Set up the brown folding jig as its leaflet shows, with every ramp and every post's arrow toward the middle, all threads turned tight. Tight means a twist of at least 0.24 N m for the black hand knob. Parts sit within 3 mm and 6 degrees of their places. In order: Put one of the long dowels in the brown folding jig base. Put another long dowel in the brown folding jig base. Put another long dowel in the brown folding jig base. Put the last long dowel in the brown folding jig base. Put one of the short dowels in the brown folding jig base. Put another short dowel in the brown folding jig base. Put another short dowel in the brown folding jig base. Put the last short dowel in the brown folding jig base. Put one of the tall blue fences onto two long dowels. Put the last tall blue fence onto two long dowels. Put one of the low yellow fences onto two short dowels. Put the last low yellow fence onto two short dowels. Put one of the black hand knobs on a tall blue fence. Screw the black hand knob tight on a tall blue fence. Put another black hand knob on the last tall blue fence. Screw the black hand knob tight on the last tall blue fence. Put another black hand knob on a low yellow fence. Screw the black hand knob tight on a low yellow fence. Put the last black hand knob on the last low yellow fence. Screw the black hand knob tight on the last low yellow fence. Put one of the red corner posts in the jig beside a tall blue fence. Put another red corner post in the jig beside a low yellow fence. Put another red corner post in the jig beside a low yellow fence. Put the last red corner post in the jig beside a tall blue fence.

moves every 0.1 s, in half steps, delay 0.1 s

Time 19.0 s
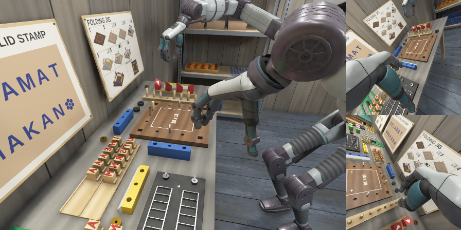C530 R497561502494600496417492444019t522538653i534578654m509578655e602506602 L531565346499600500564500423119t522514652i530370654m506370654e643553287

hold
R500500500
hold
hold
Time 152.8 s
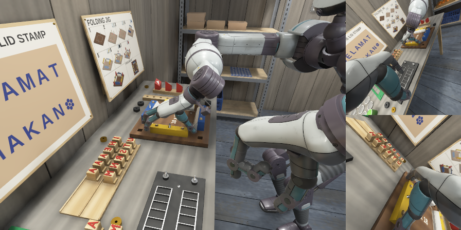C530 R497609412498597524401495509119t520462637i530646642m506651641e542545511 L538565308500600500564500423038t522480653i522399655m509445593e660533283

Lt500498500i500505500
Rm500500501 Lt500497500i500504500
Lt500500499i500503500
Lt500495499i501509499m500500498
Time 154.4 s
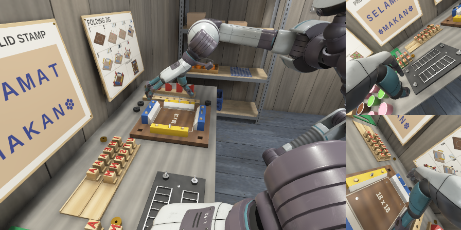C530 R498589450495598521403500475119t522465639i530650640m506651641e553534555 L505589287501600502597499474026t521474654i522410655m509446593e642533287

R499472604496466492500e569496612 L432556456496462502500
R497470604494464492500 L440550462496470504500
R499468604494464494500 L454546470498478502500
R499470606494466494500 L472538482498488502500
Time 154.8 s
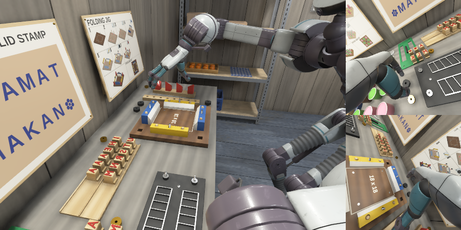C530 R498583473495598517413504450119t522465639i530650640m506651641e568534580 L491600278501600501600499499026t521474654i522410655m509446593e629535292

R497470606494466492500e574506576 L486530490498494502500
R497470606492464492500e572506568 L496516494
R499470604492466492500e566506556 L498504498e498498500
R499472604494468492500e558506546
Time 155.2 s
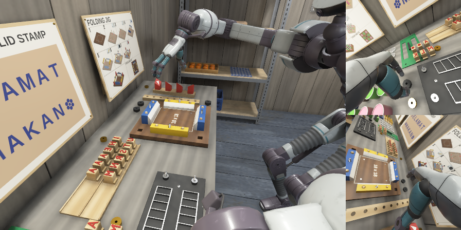C530 R498577495495599511430505429119t522465639i530650640m506651641e584536597 L488606276500600501600500504026t521474654i522410655m509446593e625538294

R495468604492468494500 L498496502498500502500
R497472606492470494500
R497474606494472494500
R495474602494476494500
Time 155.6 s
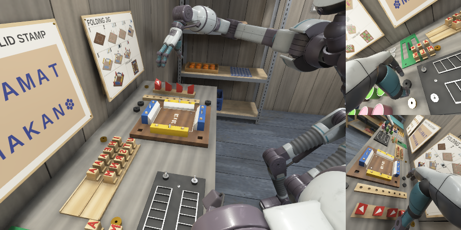C530 R499570518497600504449502414119t522465639i530650640m506651641e596538606 L488605276500600500600500504026t521474654i522410655m509446593e625537294

R496476600496478494500
R498482588496482494500
R498492574498488496500e512498508
R498504552500492496500e510494506
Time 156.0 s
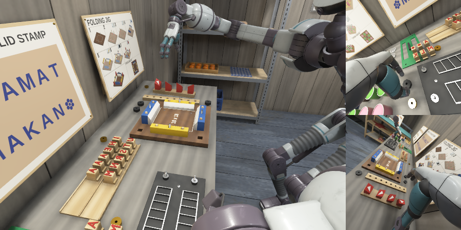C530 R499565537499600500463500407119t522465639i530650640m506651641e602540609 L488605276499600500600501504026t521474654i522410655m509446593e625537294

R500512530e508500504
R500510512
hold
R498500500500500500500
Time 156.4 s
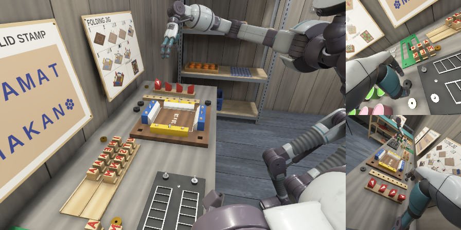C530 R499567543501600500466500406119t522465639i530650640m506651641e604539610 L488605276499600500600501504026t521474654i522410655m509446593e625537294

hold
L500502500
L502514498
L504526498
L504530498
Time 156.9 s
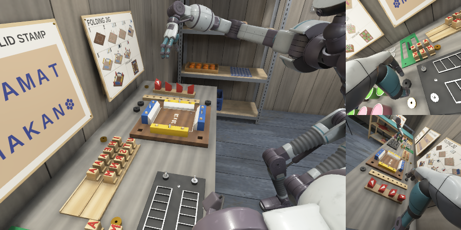C530 R499567543501600500466500406119t522465639i530650640m506651641e603539610 L488607276500600500600500504026t521474654i522410655m509446593e625538294

L502524498
hold
L500504500
hold
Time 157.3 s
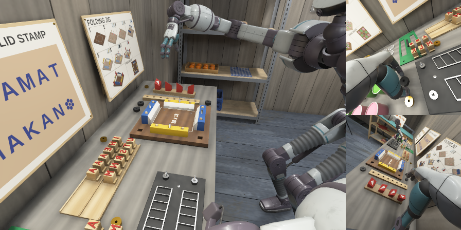C530 R498567543501600500466500406119t522465639i530650640m506651641e603539610 L489611275500600500600500504026t521474654i522410655m509446593e625540294

hold
Lt500496500i500503500
Lt500493500i501506500
Lt500493500i501507500
Lt500494500i501507500
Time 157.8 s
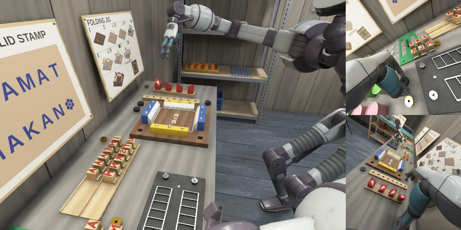C530 R498567543501600500466500406119t522465639i530650640m506651641e603539610 L488611275500600500600500504019t522469654i523414655m509446593e625540294

Lt500495500i501506500
Lt500498499i500503499
Lt500494498i500506498m500500498
Lt501491497i501509497m500501496
L500498500t501490498i501509498
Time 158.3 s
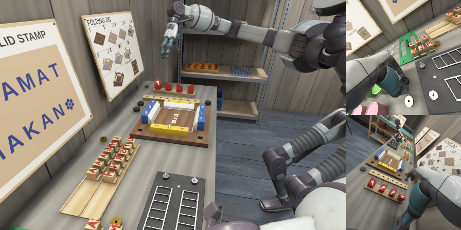C530 R498567543501600500466500406119t522465639i530650640m506651641e603539610 L488611276500600500600500504015t521467654i523418655m509445592e625540294

L502478504t501490498m500500496
L502452510500498500500m500500496e506470498
R502500500 L508434532i502510498m500500496
L516430556500496500500m500500496
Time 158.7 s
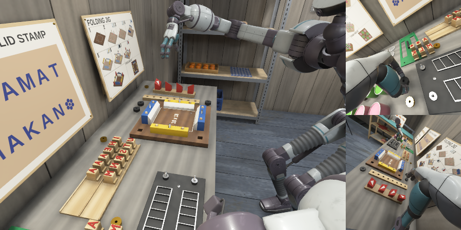C530 R498567543501600500466500406119t522465639i530650640m506651641e603539610 L489607276500600500600500504014t522466653i523418655m509446587e626537294

L522450578
L524470592500496498500m500500496
Re498500500 L525488598500496498500e526478492
L525492602500496500500m500499497e522480494
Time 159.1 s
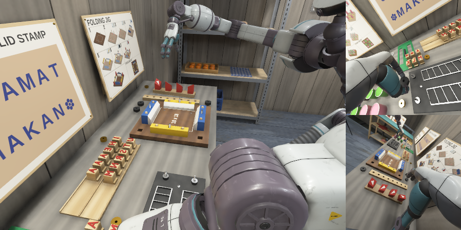C530 R499567543501600500466500406119t522465639i530650640m506651641e603539610 L493596292499600500600501507013t522466653i524418655m509446582e633531291

L527492602502496500500e516484496
L527492600502494498500e506484500
L525494600500494498500e500488502
L525492602500496500500e494488504
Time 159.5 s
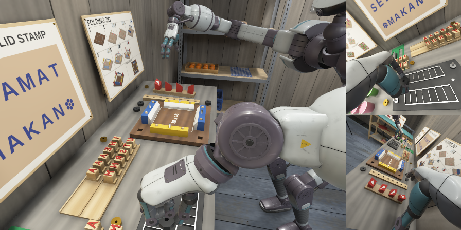C530 R499567543501600500466500406119t522465639i530650640m506651641e603539610 L499594314499600500599501511014t522466653i524418655m509445580e637527290

L525494602502496500500e494490504
L525492602502494498500e486484508
L527494600500494498500e480488510
L525492602500494500500e474484514
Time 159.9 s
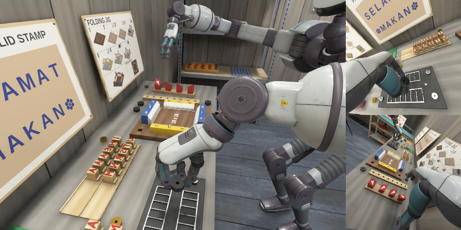C530 R499567543501600500466500406119t522465639i530650640m506651641e603539610 L505593337499600500599501515014t522466653i524418655m509445580e635524291

L525494602502494498500e470482516
L525492602502494498500e464480520
L527494600500494500500e460480524
L527494600500496500500e458480526
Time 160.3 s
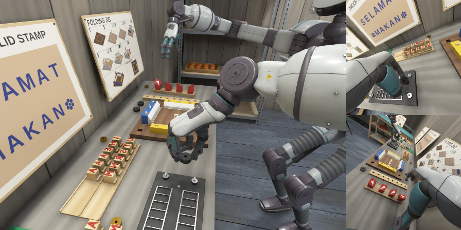C530 R499567543501600500466500406119t522465639i530650640m506651641e603539610 L511591359500600501598500520014t522466653i524418655m509445580e629521294

L525492602500496498500e452478530
L525490602500494500500e446478536
L525492602500494500500e444476540
L525494602500496498500e442476544
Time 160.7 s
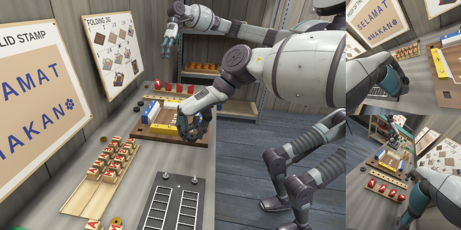C530 R499567543501600500466500406119t522465639i530650640m506651641e603539610 L518589381499600500597501524014t522466653i524418655m509445580e619516301

L525494602500496498500e440472550
L527494602500494500500e438472556
L527492602e438476560
L527494600500496498500e438478564
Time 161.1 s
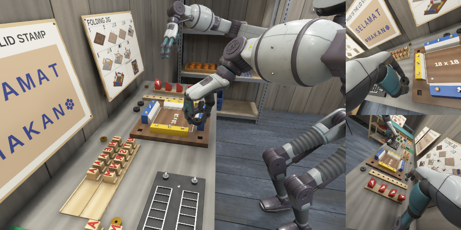C530 R499567543501600500466500406119t522465639i530650640m506651641e603539610 L523588403499600500596501528014t522466653i524418655m509445580e606510312

L525494600500496498500e438476570
L524496598500496500500e440480572
L522502586e448486566
L518508570e458494554
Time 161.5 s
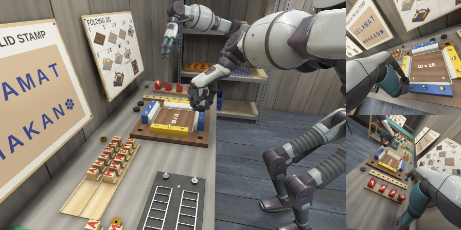C530 R499567543501600500466500406119t522465639i530650640m506651641e603539610 L530587425499600500595501531014t522466653i524418655m509445580e592506327

L512514546e470502538
L508520524502500498500e482506524
L504514508e492508510
hold
